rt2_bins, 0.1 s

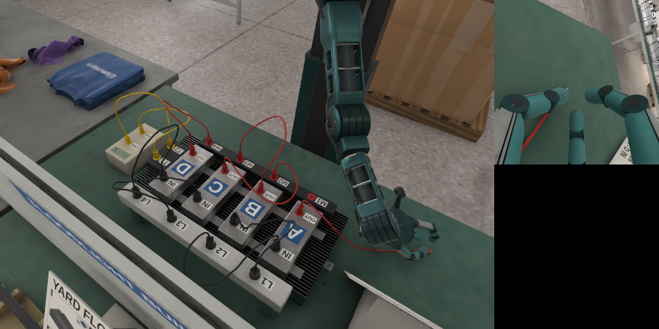R 313 453 57, -44 73 -52, 61 67 43, 24, tips 0 -21 152, 18 10 152, -18 10 153. Base. Camera 902 279 769, -57 -36 -74, -56 83 3

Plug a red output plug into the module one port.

0 128 128 123 128 128 128 212 128 128 128 128 128 128 128 128 128 128 128 128
